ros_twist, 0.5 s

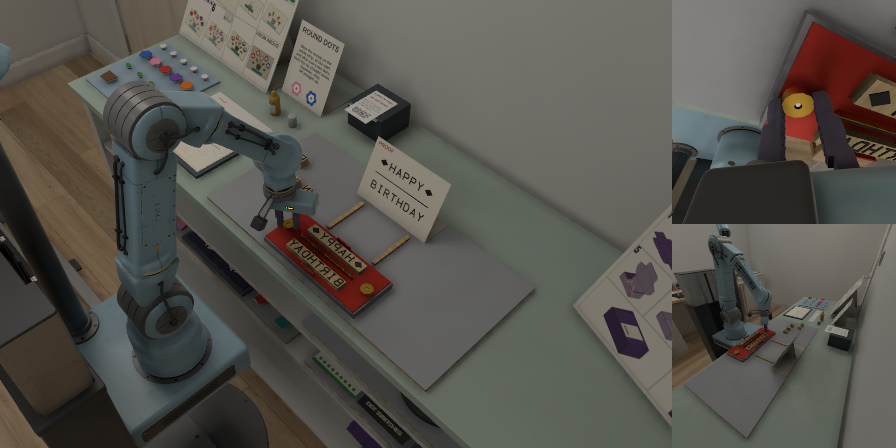R 379 -1 45, 0 0 -100, 57 -82 0, 24. Camera -190 -774 1087, 46 49 -74, 73 -68 0

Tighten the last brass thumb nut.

twist: {linear: {x: 0.021, y: 0.005, z: 0.000}, angular: {x: 0.01, y: 0.00, z: -1.86}}
gripper: {position: 0.016}
